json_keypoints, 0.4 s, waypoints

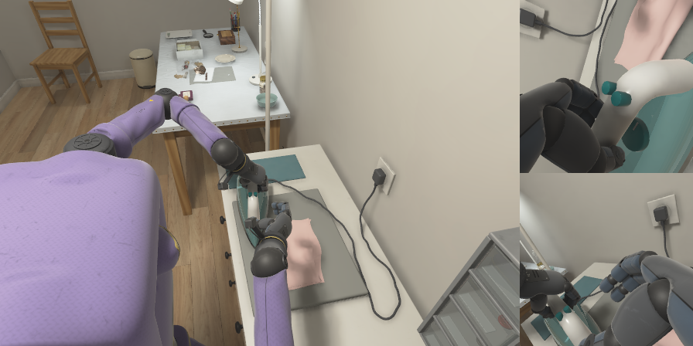R 458 141 1025, -31 83 -46, 93 36 1, 54, tips 17 6 106, 26 75 106, 7 75 106. L 454 320 959, -7 44 -90, -96 20 18, 17, tips 17 -24 105, 26 -57 107, 7 -57 107. Camera 339 -396 1652, 14 74 -66, 98 -20 -1
{"right": {"points": [495.3, 41.5, 1079.9, 423.4, 128.3, 1024.6, 492.4, 154.6, 1025.4], "thumb": [16.7, 5.7, 105.8], "index": [26.3, 75.2, 106.2], "middle": [7.2, 75.2, 106.2]}, "left": {"points": [462.6, 267.5, 1066.4, 435.8, 323.9, 962.3, 471.6, 316.4, 955.7], "thumb": [16.7, -23.9, 104.8], "index": [26.3, -56.6, 106.7], "middle": [7.2, -56.7, 106.7]}}

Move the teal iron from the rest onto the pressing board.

{"right": {"points": [509.3, 65.6, 1046.1, 433.4, 145.5, 985.8, 501.0, 175.8, 986.3], "thumb": [16.9, 5.4, 105.8], "index": [26.3, 75.0, 106.4], "middle": [7.2, 75.0, 106.4]}, "left": {"points": [462.9, 267.0, 1053.7, 441.0, 322.6, 948.9, 465.4, 317.7, 944.2], "thumb": [16.0, -26.8, 103.7], "index": [26.3, -54.2, 105.4], "middle": [7.2, -55.7, 106.0]}}
